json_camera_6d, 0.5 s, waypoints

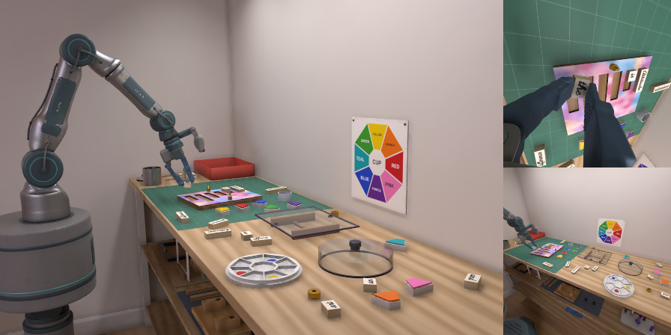R -238 49 1795, 38 90 23, 90 -41 12, 23. Base. Camera 414, -3 -99 -16
{"arm": {"position": [-0.238, 0.049, 1.795], "rotation": [-0.199, -0.162, 0.966, 0.903, -0.413, 0.117], "gripper": 0.023}, "base": [0.000, 0.000, 0.000]}

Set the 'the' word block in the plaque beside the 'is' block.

{"arm": {"position": [-0.238, 0.048, 1.793], "rotation": [-0.200, -0.165, 0.966, 0.903, -0.413, 0.116], "gripper": 0.014}, "base": [0.009, 0.013, 0.000]}
